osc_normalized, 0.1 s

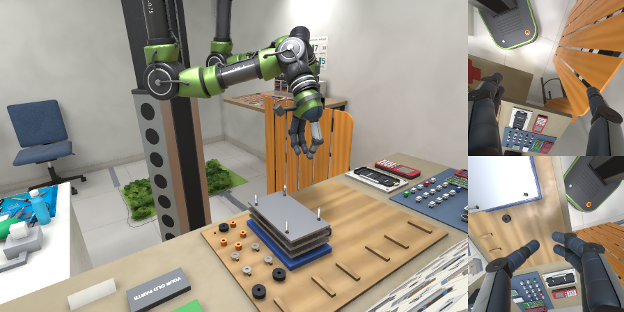R 450 -198 170, 0 0 -100, -69 73 0, 20, tips 0 -19 145, 12 18 147, -12 18 147. L 372 260 210, 1 0 -100, 38 92 0, 126, tips 0 75 145, 12 -74 147, -12 -74 147. Base. Camera 570 -862 429, -41 83 -37, 91 41 -7

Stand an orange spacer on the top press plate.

[0.000, -0.002, 0.000, 0.000, 0.000, 0.000, 0.69, 0.000, 0.000, 0.000, 0.000, 0.000, 0.000, 0.000, 0.000, 0.000, 0.000, -0.002, 0.001, 0.000, 0.000, 0.000, -1.00, 0.000, 0.000, 0.000, 0.000, 0.000, 0.000, 0.000, 0.000, 0.000, -0.005, -0.014, -0.055]
